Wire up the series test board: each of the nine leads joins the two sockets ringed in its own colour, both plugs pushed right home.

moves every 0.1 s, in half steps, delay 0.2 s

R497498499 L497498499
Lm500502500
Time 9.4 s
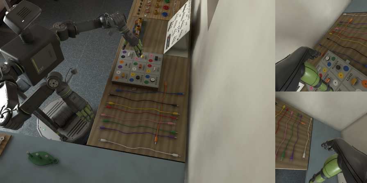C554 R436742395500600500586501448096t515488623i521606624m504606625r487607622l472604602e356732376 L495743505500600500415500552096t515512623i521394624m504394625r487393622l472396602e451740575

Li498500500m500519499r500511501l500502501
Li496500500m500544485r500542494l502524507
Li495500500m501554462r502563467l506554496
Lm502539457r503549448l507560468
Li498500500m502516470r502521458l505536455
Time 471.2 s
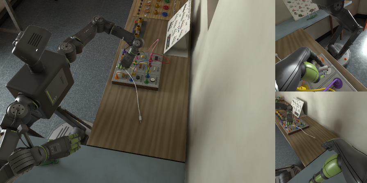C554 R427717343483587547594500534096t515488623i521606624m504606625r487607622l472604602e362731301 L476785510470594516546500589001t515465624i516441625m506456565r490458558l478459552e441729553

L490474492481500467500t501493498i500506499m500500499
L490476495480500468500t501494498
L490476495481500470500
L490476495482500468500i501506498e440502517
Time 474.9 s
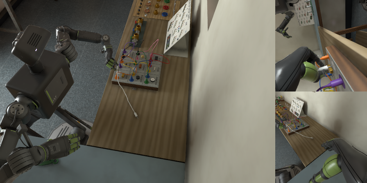C554 R426716343483587547594500534096t515488623i521606624m504606625r487607622l472604602e362731301 L471791511575547454550506587001t515464624i516441625m506455563r489457557l478459551e377752555

L502500499i501506498m500500501
L500502500503500501500i501505498l501500501
L499502498504500500500t502495498r500500501
L499502498m500500501
L502502499
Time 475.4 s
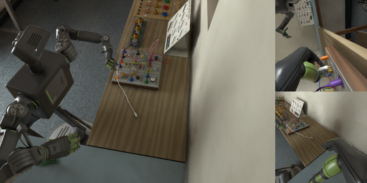C554 R426716343483587547594500534096t515488623i521606624m504606625r487607622l472604602e362731301 L471791511575548455549504587001t515464624i516440625m506455564r489457557l478459552e377751555

L502502499t500495499i500505499m500501501l500501501
L502502499m500501501r500501501
L501502502m500500501
L501502502
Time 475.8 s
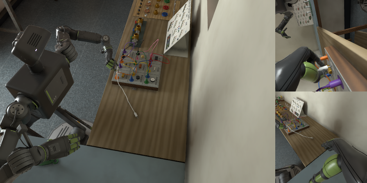C554 R426716343483587547594500534096t515488623i521606624m504606625r487607622l472604602e362731301 L471792511575548455549504587001t516464624i516440625m506456565r490458558l478459553e377752555

L498502501
L497502499
L499502498
L501502497
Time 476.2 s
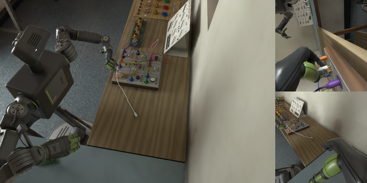C554 R426716343483587547594500534096t515488623i521606624m504606625r487607622l472604602e362731301 L471792511575548455549504587001t515464624i516440625m507456566r490458559l478460553e377752555

L503502498
hold
L503500501t503495498i501506498
Lt503493498i501507498r500499499
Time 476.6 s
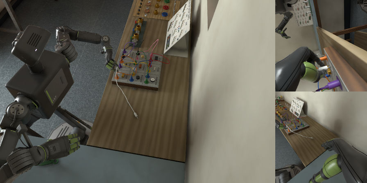C554 R426716343483587547594500534096t515488623i521606624m504606625r487607622l472604602e362731301 L471792511575548455550504587001t514464624i516440625m507456566r490458559l478460553e377752555

Lt502492497i501508497m500500499r500499498l500499499
Lt502491497i501509497m500499498l500499498
Lt502489496i502511496r500499498
L502502499503500498500t502493498i501508498m500500498
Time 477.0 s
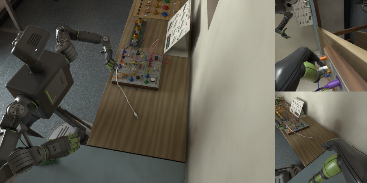C554 R426716343483587547594500534096t515488623i521606624m504606625r487607622l472604602e362731301 L471792511575548455549504587000t515463624i516441625m507455565r490458557l478459552e377752555

L502504499508500495500t502492497i501509497m500500499
L501504502508500497500t503490497i502510497
L501506502t503489497i502512496
hold
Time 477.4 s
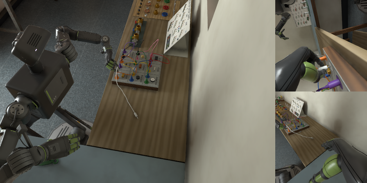C554 R426716343483587547594500534096t515488623i521606624m504606625r487607622l472604602e362731301 L471793511576548456550500587000t515463623i516441625m507455563r490457556l478459551e377752555

L504504502
L504504502500500500500
hold
hold
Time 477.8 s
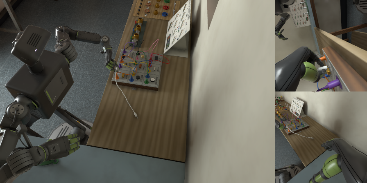C554 R426716343483587547594500534096t515488623i521606624m504606625r487607622l472604602e362731301 L470793511576548457550499587000t514463624i516441625m507455563r490457556l478459551e376751555

Lt500494498i501507498
hold
Lt499501502i500499502m500502511r500503510l501502508
Li500499502
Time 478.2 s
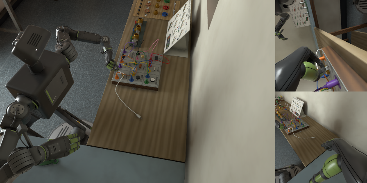C554 R426716343483587547594500534096t515488623i521606624m504606625r487607622l472604602e362731301 L471794511576548457550499587000t516458623i517447624m507455563r490457556l478459551e377752555

L500500500497500495500t499499501i500502501
L498502501496500493500i500502499
Lt500492497i501509497m500499499r500500499
L502498499499500498500t501487495i502512495m500500497r500500497l501500497
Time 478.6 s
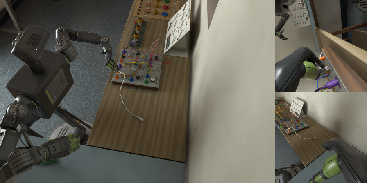C554 R426716343483587547594500534096t515488623i521606624m504606625r487607622l472604602e362731301 L471794511577546456550500587000t515459625i516446626m507457574r490460566l479461559e376753554

L502498499t501495499i501505499m500500497
Lm500500497r500500497
R502498499 L502496499t501497499i501504499m500500497r500500497l500500498
R502486499e500488500 L502486499r500499498l500499498e500488500
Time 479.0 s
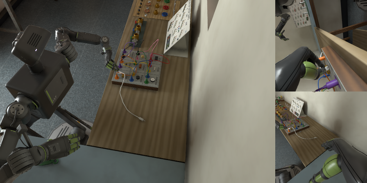C554 R426716343483587547594500534096t515488623i521606624m504606625r487607622l472604602e362731301 L471794511578544456550500587000t515458625i517447626m507457570r490460563l479461556e375754554

R502470499e500470500 L502470499t500496498e500470500
R502456499e500458500 L500458500e500458500
R502450499e507456500 L502450499e498454501
R502450499e507458500 L502450499e498456501
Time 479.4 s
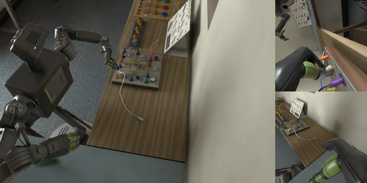C554 R426712343483587547594500534096t515488623i521606624m504606625r487607622l472604602e363728301 L471789511578544456550500587000t515459624i517448626m507457568r490459561l479460555e375751554

R500458500e502460499 L500458500e500460500
R500462500e498462501 L500462500e500462500
R500466500e496464500 L500466500e502464499
R502478499e487468501 L500478500e502470499
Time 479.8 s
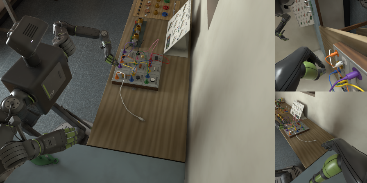C554 R426701343483587547594500534096t515488623i521606624m504606625r487607622l472604602e364718301 L471779511578544456550499587000t515459624i517448626m507457568r490459561l479460554e375741554

hold
R500500500 Li500503499
Lt500496499
L500496500i501503499
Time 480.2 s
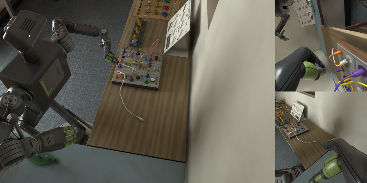C554 R426698343483587547594500534096t515488623i521606624m504606625r487607622l472604602e362712301 L471775511578544456550500587000t515459624i517448626m507457568r490459561l479460554e375735554

hold
L503496498503502505500t501498499i501502499l500500501
L508494495511506517500t500504499i499496500m500500502r500500502l500500502
L514494491515510528500t500512500i498489500m500500505r500500504l501502503
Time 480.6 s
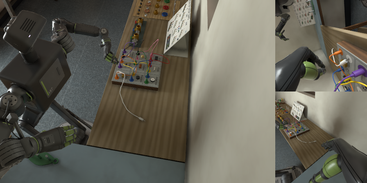C554 R426698343483587547594500534096t515488623i521606624m504606625r487607622l472604602e362712301 L471775511578545456550500587000t515459624i517447626m507457568r490459561l479460555e375735554

L515496490518512532500t500514500i498487500m500500506r500501505l500501504
L515498490519512530500m500500502r500500502l500501503
L514498491519510530500t500504500m499500501r500500501
L512500493518510529500
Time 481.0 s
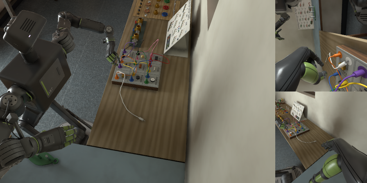C554 R426698343483587547594500534096t515488623i521606624m504606625r487607622l472604602e362712301 L473775510563564456556501583009t515471624i516436626m507457574r490460565l479461559e386727559

L512502493520510528500m500500501r500500501
L511502491520512528500
L511504491518510529500
L510504494521510529500
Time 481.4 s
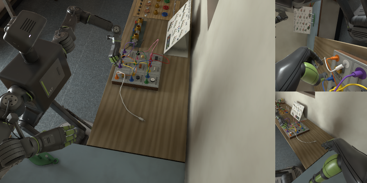C554 R426698343483587547594500534096t515488623i521606624m504606625r487607622l472604602e362712301 L475776508543582463563502578013t515473624i515434626m506457574r490460566l479461559e402718563

L509506492521510529500t500499500
L509508492520510528500
L507508493522510527500
L506508494522510527500
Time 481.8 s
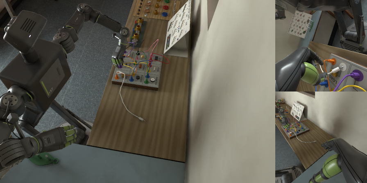C554 R426698343483587547594500534096t515488623i521606624m504606625r487607622l472604602e362712301 L476779507520594473568506573012t515472624i515433626m506457574r490460566l479461560e419713561

L506508494522510527500
L506508494523508528500
L506510494524508527500
L505510492523510526500
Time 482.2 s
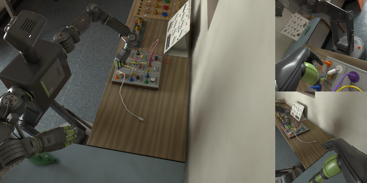C554 R426698343483587547594500534096t515488623i521606624m504606625r487607622l472604602e362712301 L477781506498599488572510569012t515472624i515433626m506457574r490460566l479461560e434710556

L503510493523510526500
L504510495522508524500e560496457
L502510496519506519500e550496459
L501512497514504515500
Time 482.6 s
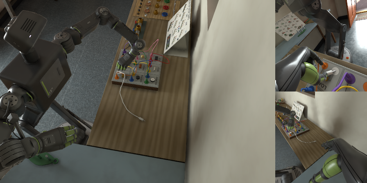C554 R427698343483587547594500534096t515488623i521606624m504606625r487607622l472604602e362712301 L478784506477597507574513566012t515472624i515433626m506457574r490460566l479461560e449710548

L499524498507502507500
L499530498
L498526501500500500500
L498516501
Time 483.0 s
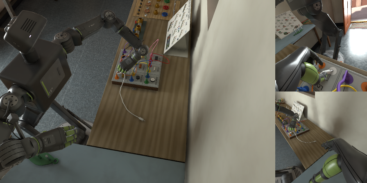C554 R427698343483587547594500534096t515488623i521606624m504606625r487607622l472604602e362712301 L478788506468594516574514565012t515472624i515433626m506457574r490460566l479461560e458710541

hold
hold
Li500501500
hold
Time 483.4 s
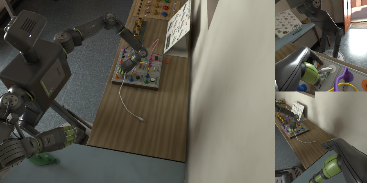C554 R427698343483587547594500534096t515488623i521606624m504606625r487607622l472604602e362712301 L478791506468593516574514565012t515472624i515433626m506457574r490460566l479461560e459712539

hold
hold
L497498499
L496498500
hold
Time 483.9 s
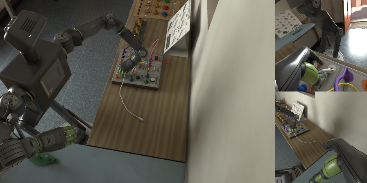C554 R426698343483587547594500534096t515488623i521606624m504606625r487607622l472604602e362712301 L478791506468594516575514565011t515472624i515434626m506457574r490460566l479461560e459712539

hold
hold
L498506504504508500500
L497514507507514500500
L498516504506512498500
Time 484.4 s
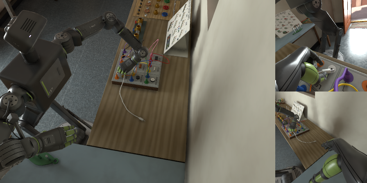C554 R426698343483587547594500534096t515488623i521606624m504606625r487607622l472604602e362712301 L478791506468594516574514565011t515472624i515434626m506457574r490460566l479461560e459712540

L497514502504508500500
L497508502
hold
Li499500500
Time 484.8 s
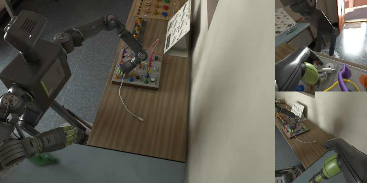C554 R427698343483586547594500534096t515488623i521606624m504606625r487607622l472604602e362712301 L478795507470593522580512559011t515472624i515435626m506457574r490460566l479461560e461713537

Lm499499500
L497500499
L497502499507508500500
L498504501514516500500
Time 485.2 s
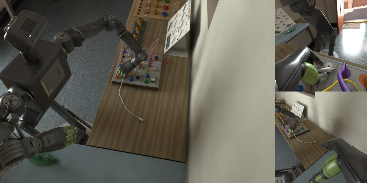C554 R426698343483587547594500534096t515488623i521606624m504606625r487607622l472604602e362712301 L478795507470593523580512559012t515472624i515434626m506456574r490460566l479461560e462713537

L497504502518518503500
L497504502518520503500m500500501
L497504502517518501500
L495504503514516500500
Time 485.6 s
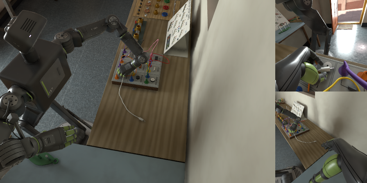C554 R427698343483587547594500534096t515488623i521606624m504606625r487607622l472604602e362712301 L478796507471590533585508552012t515472624i515435626m506456574r490460566l479461560e464713533

L497504502512512500500
L497502502507506500500i499501499
L497502502504504500500
hold
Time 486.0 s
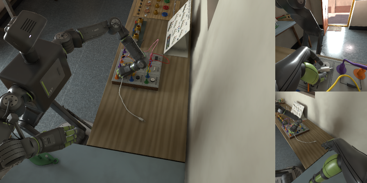C554 R426698343483586547594500534096t515488623i521606624m504606625r487607622l472604602e362712301 L477796508475586545591505542011t515472624i515435626m506456575r490460566l479461560e468714529

Li499499500
hold
Lt500496500i500503500
L498500504500508496500
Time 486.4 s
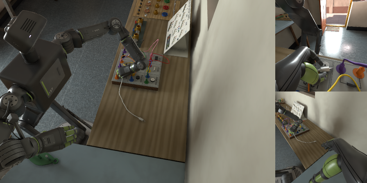C554 R426698343483586547594500534096t515488623i521606624m504606625r487607622l472604602e362712301 L477796508475585547591504540011t515472624i515436625m506456575r490460566l479461560e468714528

L499500506498516494500t500496500i500503500
L499500506500512496500t500497500i500503500
Lt500497500i500503500
L499500506500502500500t500497500i500504500
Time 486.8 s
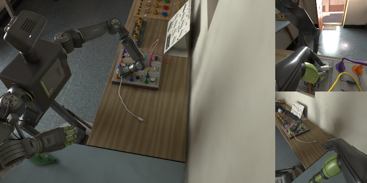C554 R426698343483586547594500534096t515488623i521606624m504606625r487607622l472604602e362712301 L478796508480586548594502534005t515468624i515439625m506456575r490460566l479461560e468713529

Lt500499500i500501500
Lt500495499i501505499m500500498r500500499l500500499
Lt501490497i502510497m500500497r500500497l501500497
Lt501488496i502511496m500500497
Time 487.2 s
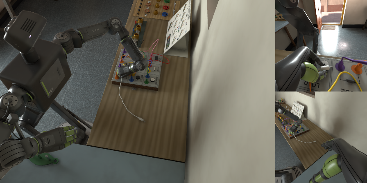C554 R426698343483586547594500534096t515488623i521606624m504606625r487607622l472604602e362712301 L478796509481586548594503533004t515467624i516440626m506456575r490460566l479461559e468713529

Lm500500497r500500497l501499497
L498498504t501489497m500500497r500500497l501499497
L498494504i501511497m500500497r500500497
L498488504m500500497r500500497l500500498
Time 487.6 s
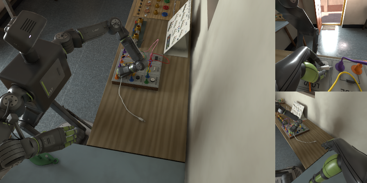C554 R426698343483586547594500534096t515488623i521606624m504606625r487607622l472604602e362712301 L478796509481586548594503533002t515465624i516441625m506456571r490460562l479461556e468713529

L499484503
L499478503t501488496m500500497r500499497l500500498
L498476501
L498484501i502512496m500500497l500499498
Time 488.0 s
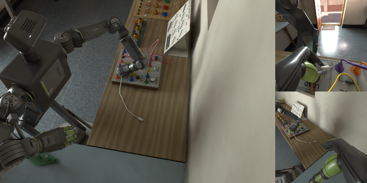C554 R426698343483586547594500534096t515488623i521606624m504606625r487607622l472604602e362712301 L478794509481586548594502533002t515465624i516442626m506455568r490460559l479460553e467712530

L498492501m500500497r499499499
hold
hold
L498488501496496498500t501486496i502514495m500500499r500499499l500499500
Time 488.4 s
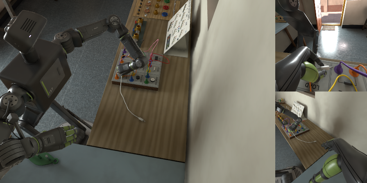C554 R426698343483587547594500534096t515488623i521606624m504606625r487607622l472604602e362712301 L478791509481586548594502533002t515465624i516442626m506455564r490459557l479459551e466711531

L497476502490492495500t502483494i503517493m500500499
L496476505481486493500r500499499
L495484508476480492500t502482494
L497488507474478488500
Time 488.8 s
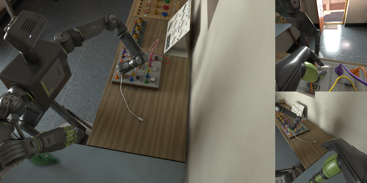C554 R427698343483586547594500534096t515488623i521606624m504606625r487607622l472604602e362712301 L478788509482589542593502537002t515465624i516442625m506455563r490458556l478458551e464710534

L496488505473478487500
L494488506474478485500
L494490506474478485500
L493490504475478483500
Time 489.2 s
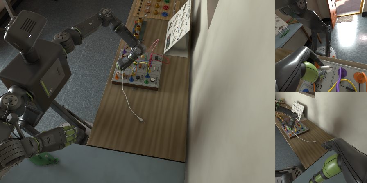C554 R426698343483586547594500534096t515488623i521606624m504606625r487607622l472604602e362712301 L477786509485597521586502551001t515465624i516442625m506455563r490457556l478458551e454709544

L492488505475476483500
L492488505475478483500
L490490506477478482500
L490492506478478481500
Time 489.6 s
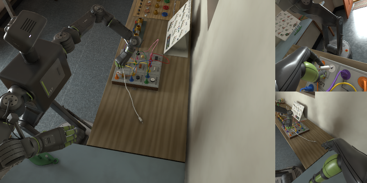C554 R426698343483586547594500534096t515488623i521606624m504606625r487607622l472604602e362712301 L476784510496600500576503565001t515465624i516442625m506455563r490457556l478458551e441710553

L489492505480478480500e426514525
L488492503479478478500e424520522
L488492503479478478500
L486494504481480477500
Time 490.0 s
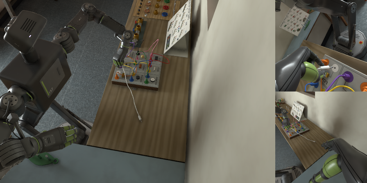C554 R427698343483586547594500534096t515488623i521606624m504606625r487607622l472604602e362712301 L475782510515597483563504578001t515465624i516442625m506455563r490457556l478458551e421713561

L483498503482478476500
L485500502484478475500
L488502503484480475500
L489506502484480475500
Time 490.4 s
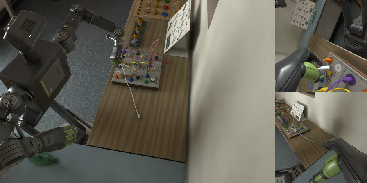C554 R426698343483587547594500534096t515488623i521606624m504606625r487607622l472604602e362712301 L473781510534591475551504586001t515465624i516442625m506455563r490457556l478458551e408716563

L491510501487480475500
L493510500489482479500
L494508499491486482500
L496514500496492490500e472526489
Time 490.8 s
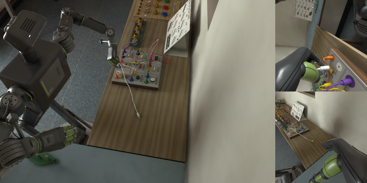C554 R426698343483587547594500534096t515488623i521606624m504606625r487607622l472604602e362712301 L472783510554580473538505592001t515465624i516442625m506455563r490457556l478458551e392721561

L497520499e492516495
L498514501500500500500
hold
hold
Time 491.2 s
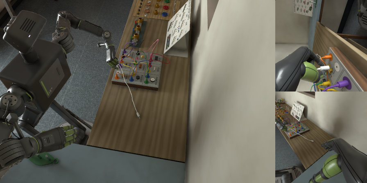C554 R426698343483587547594500534096t515488623i521606624m504606625r487607622l472604602e362712301 L471786510560575474534505594001t515465624i516442625m506455563r490457556l478458551e385725559

hold
L500506500493500497500
L503514501490500495500
L503514501492500495500
L500510500495500496500
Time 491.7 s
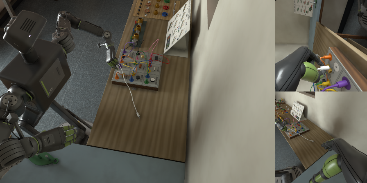C554 R426698343483587547594500534096t515488623i521606624m504606625r487607622l472604602e362712301 L472787510561574473534507594001t515465624i516442625m506455563r490457556l478458551e385727559

L500504500
L500502500
hold
hold
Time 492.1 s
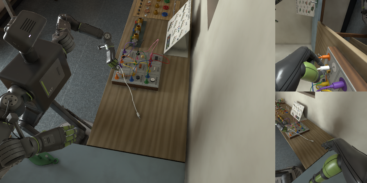C554 R426698343483587547594500534096t515488623i521606624m504606625r487607622l472604602e362712301 L472789510563571469534510593001t515465624i516442625m506455563r490457556l478458551e384730558

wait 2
Lt503483494i503515494
L499500498t502484495i502514495
L499502498t502485495i502513495
L500502500
